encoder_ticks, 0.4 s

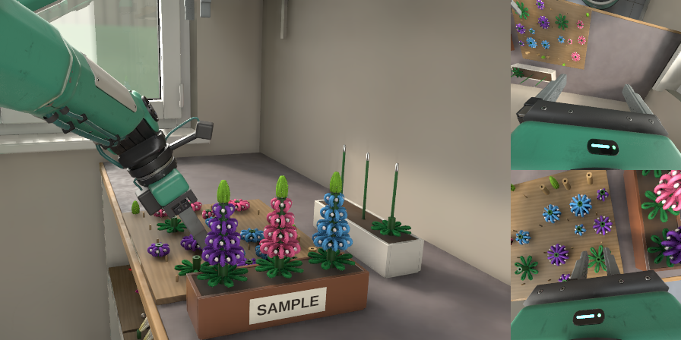R joints 102 69 -124 131 -134 60 78, 515 -325 76, 51 -2 -86, -3 -100 1, 30. L joints 118 18 -91 72 -67 104 -123, 625 61 432, 0 0 -100, 0 100 0, 110. Torso joints 602. Base. Camera 315 -996 358, 38 89 -25, 92 -39 2
3212,2834,639,3535,527,2736,2931,30,3388,2249,1007,2870,1291,3235,651,110,602,0,0,2048

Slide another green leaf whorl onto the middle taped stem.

3185,2846,668,3547,523,2749,2925,30,3389,2249,1007,2869,1291,3236,650,110,601,0,0,2048
